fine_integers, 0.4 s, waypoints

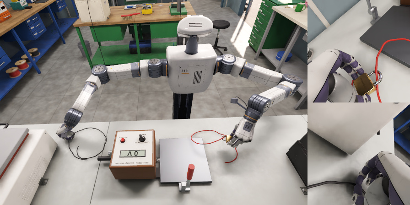R 411 -761 882, 0 0 -100, -9 -100 0, 0, tips 17 35 107, 20 48 107, 7 43 69, -10 40 61, -21 39 55. L 519 142 968, -10 -22 -97, -91 42 0, 36, tips 14 -15 125, 23 -68 124, 5 -63 126, -10 -43 56, -22 -42 51. Base. Camera 984 -207 1717, -71 -3 -70, 1 100 -6
41110,-76078,88235,-31356,1367,20,0,1691,3508,10664,1967,4816,10745,656,4349,6950,-968,3975,6146,-2064,3900,5527,51892,14218,96824,15768,-24689,1954,3610,1385,-1466,12462,2304,-6834,12417,461,-6317,12585,-1037,-4290,5612,-2201,-4154,5115,0,0,0

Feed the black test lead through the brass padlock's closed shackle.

41115,-75579,96514,-31393,402,17,0,2093,5894,9059,2482,2886,8927,661,4354,6475,-959,4073,5693,-2065,3956,5214,51861,14257,96902,15794,-24669,1963,2104,1220,-3357,12167,2288,-6873,12398,527,-4520,11776,-1072,-4244,5560,-2147,-4113,5152,0,-10,0
